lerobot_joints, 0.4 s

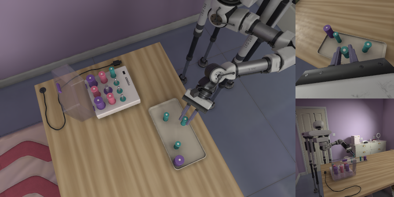R joints -98 98 85 130 123 54 -57, 720 228 96, 77 14 -62, 18 -98 -1, 22. Torso joints 555. Base. Camera 1021 330 959, -27 -29 -92, -73 68 0
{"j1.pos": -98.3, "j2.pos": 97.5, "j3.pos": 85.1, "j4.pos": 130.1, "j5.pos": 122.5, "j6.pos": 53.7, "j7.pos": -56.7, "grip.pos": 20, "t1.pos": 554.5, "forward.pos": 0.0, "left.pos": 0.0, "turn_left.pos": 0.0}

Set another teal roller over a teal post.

{"j1.pos": -93.2, "j2.pos": 104.2, "j3.pos": 76.4, "j4.pos": 129.6, "j5.pos": 112.3, "j6.pos": 57.3, "j7.pos": -57.4, "grip.pos": 0, "t1.pos": 553.8, "forward.pos": 0.0, "left.pos": 0.0, "turn_left.pos": 0.0}
